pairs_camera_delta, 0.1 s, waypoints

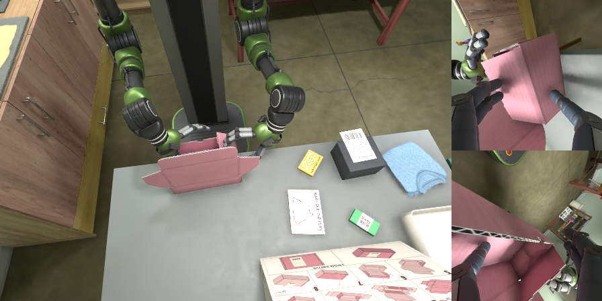R -90 -12 868, 75 10 65, 27 -95 -16, 120, tips 0 -69 145, 12 68 146, -12 68 147. L 34 3 826, -80 46 39, 60 60 53, 76, tips 0 47 146, 12 -47 147, -12 -46 147. Base. Camera 819, -5 -46 -89

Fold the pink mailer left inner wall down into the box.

R: position x=-1 y=+3 z=+15 rotation rx=+4.2 ry=+0.0 rz=-0.1 grip=+6 thumb thumb_x=+0 thumb_y=-20 thumb_z=-8 index index_x=+0 index_y=+1 index_z=+0 middle middle_x=+0 middle_y=+0 middle_z=+0 | L: position x=-6 y=+7 z=+0 rotation rx=+2.2 ry=+5.6 rz=-6.5 grip=-1 thumb thumb_x=+0 thumb_y=+0 thumb_z=-1 index index_x=+0 index_y=+1 index_z=+0 middle middle_x=+0 middle_y=+0 middle_z=+0 | base forward=+0 left=+0 turn_left=+0.0
